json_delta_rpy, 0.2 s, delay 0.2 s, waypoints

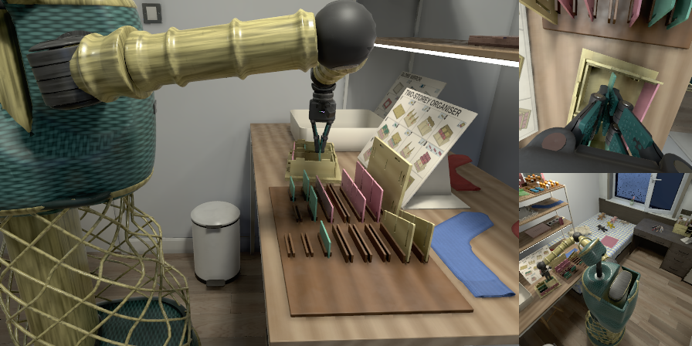R 700 73 101, 0 -1 -100, -96 29 -1, 3. Base. Camera 299 -1028 460, 17 91 -37, 98 -18 1

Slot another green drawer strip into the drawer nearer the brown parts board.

{"arm": {"position": {"x": 0.0, "y": 0.0, "z": -20.0}, "rotation": {"roll": 0.0, "pitch": 0.0, "yaw": 0.5}, "grip": 0.00}}
